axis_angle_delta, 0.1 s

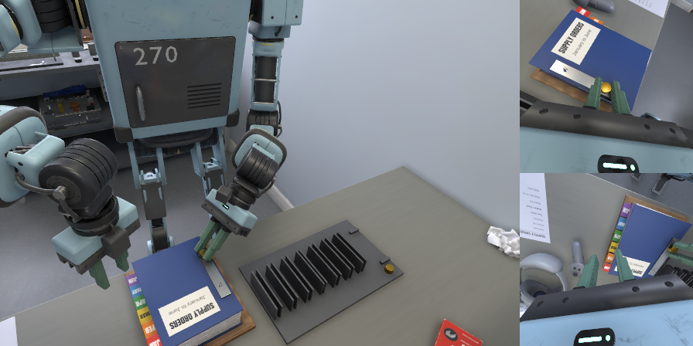R 459 -210 905, 1 -1 -100, -61 79 -1, 30. L 402 -39 823, 27 -65 -71, -92 -39 0, 18. Base. Camera 852 -145 1385, -71 35 -61, 39 92 7

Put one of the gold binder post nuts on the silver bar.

right position: 0.0 0.0 0.0
left position: 0.1 0.1 -0.3; rotation: 0.86 0.31 0.41 0.2; gripper: 0.0
base: 0.0 0.0 0.0
